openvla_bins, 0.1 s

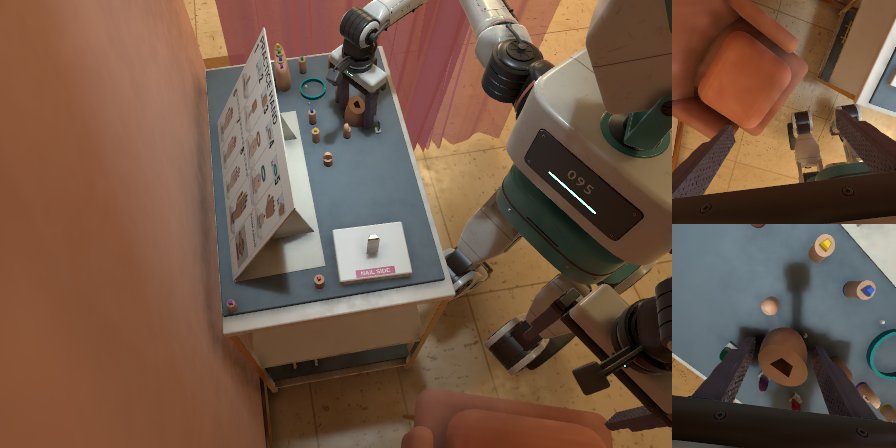R 49 -267 1208, 1 45 89, -70 -64 33, 72. L 307 194 644, 1 46 89, -60 -71 37, 128. Base. Camera 1742, -1 -46 -89

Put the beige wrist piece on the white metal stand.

128 128 128 128 128 128 84 128 128 128 128 128 128 255 128 128 128
